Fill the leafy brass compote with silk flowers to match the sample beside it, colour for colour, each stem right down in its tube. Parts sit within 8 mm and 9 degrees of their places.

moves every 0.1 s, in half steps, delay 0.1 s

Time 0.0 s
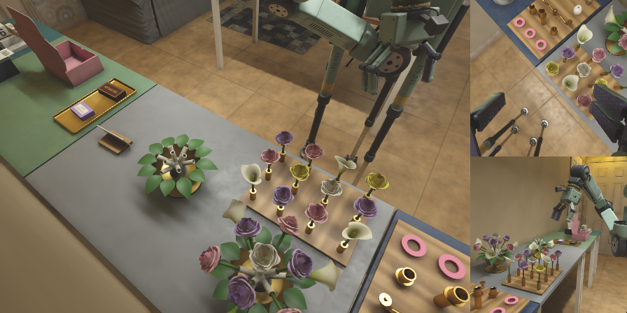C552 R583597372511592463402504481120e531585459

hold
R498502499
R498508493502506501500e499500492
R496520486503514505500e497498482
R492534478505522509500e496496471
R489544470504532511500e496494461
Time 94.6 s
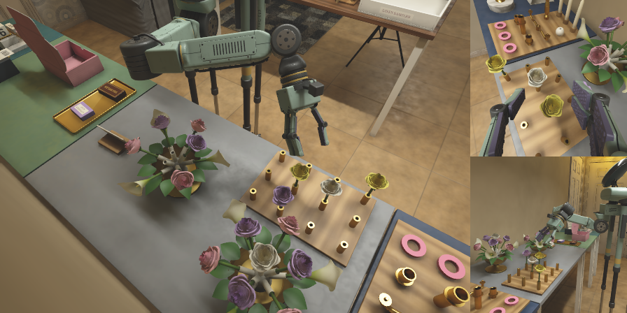C552 R545633358529571436411496455072e440604409

R538542461
R519534474498498496500
R507518488
hold
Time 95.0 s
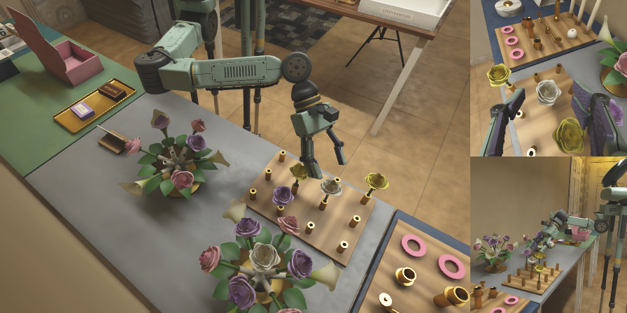C552 R552641350534570437412500452072e444610407

hold
hold
R500506497
R502516494
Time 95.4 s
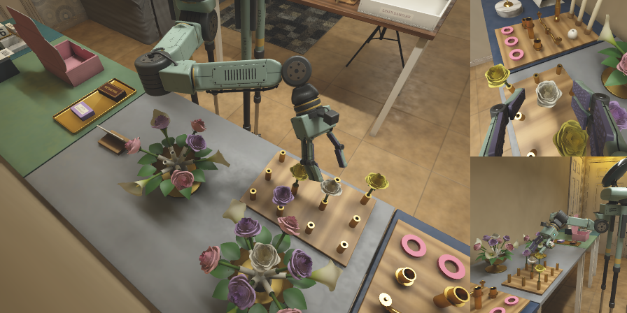C552 R552641350534569437412500452072e444610407

R505530488
R508542484
R511548478
R512544476
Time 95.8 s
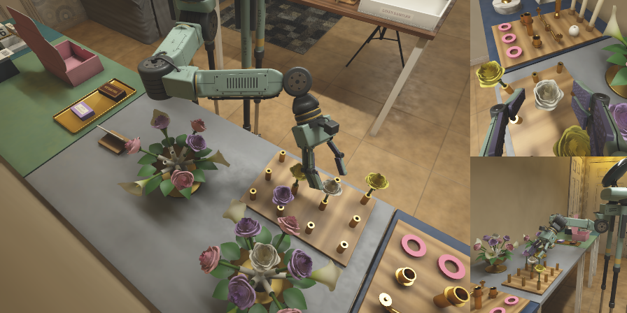C552 R554649347534569437412500452072e445614406

R510530482
R507520488
hold
R500502497
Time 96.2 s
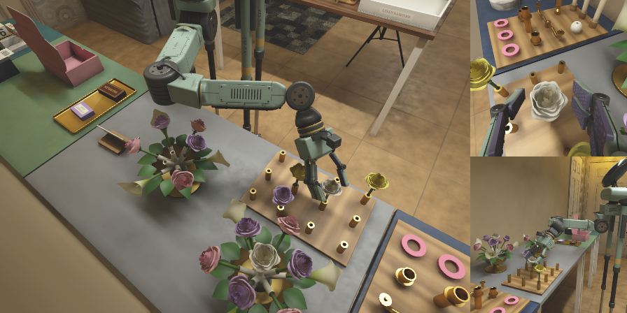C552 R556654344534569437412499452072e448617406

R500500500
R500500500501500498471
hold
hold
hold
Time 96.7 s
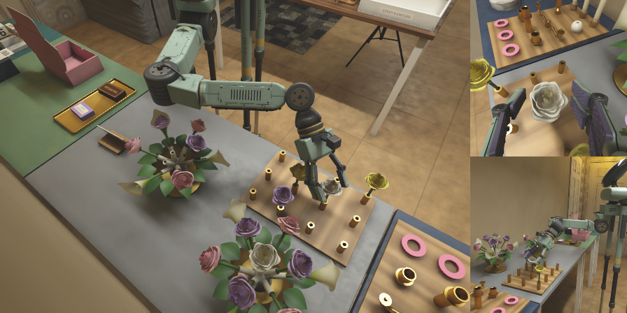C552 R556654344535570437412500452063e447617406

hold
hold
hold
hold
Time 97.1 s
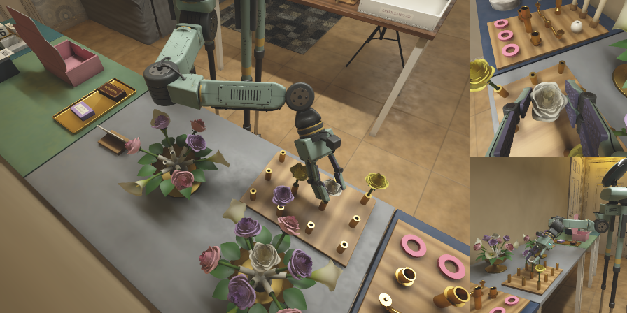C552 R555654344534569437412500452049e447617406

R500492500
R500478500
R500452500
R500422500
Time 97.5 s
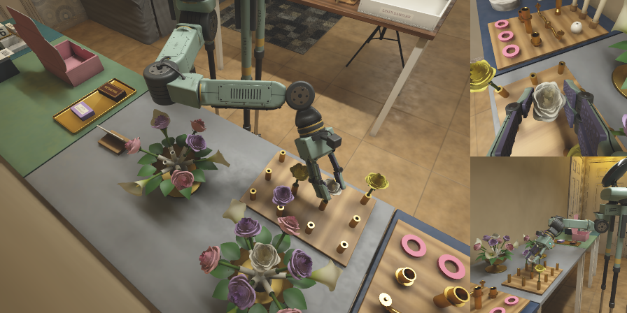C552 R555651344535570437412500452045e447615406

R486404504
R464402509
R442414514
R428422518500502500500
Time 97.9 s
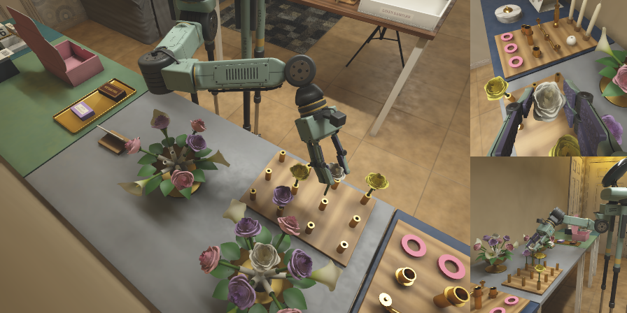C552 R551632345535569437412500452045e442605408

R420428521
R414434522500502500500
R411442522500504500500
R408446522
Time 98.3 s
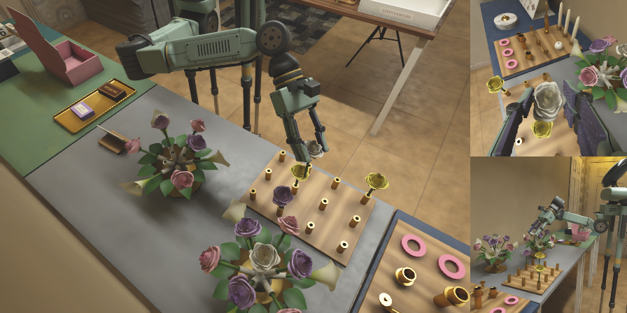C552 R533617350534569436412500453045e428599414

R404448524502502501500
R404454524502502501500e433496540
R401458524502504501500e434502541
R401464524
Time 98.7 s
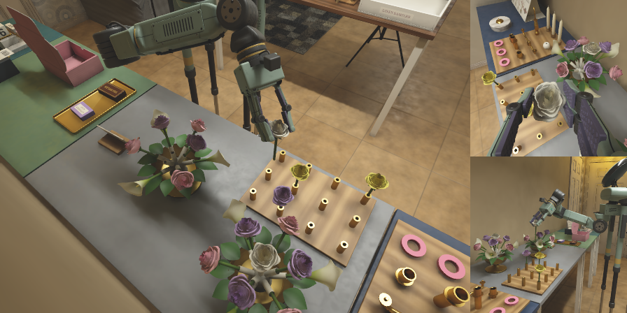C552 R513606355532569436411500455045e413598423

R397468526500502500500
R394472526500504500500
R393478525
R393484525
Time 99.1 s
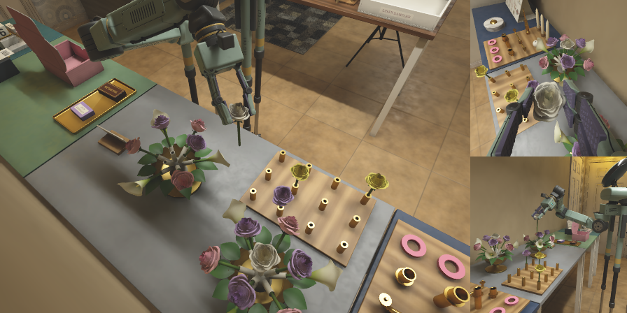C552 R492599360531569435410500457045e398600435

R393492525502502501500
R392502527502504501500e443540562
R393516528500504500500
R397530526500504500500
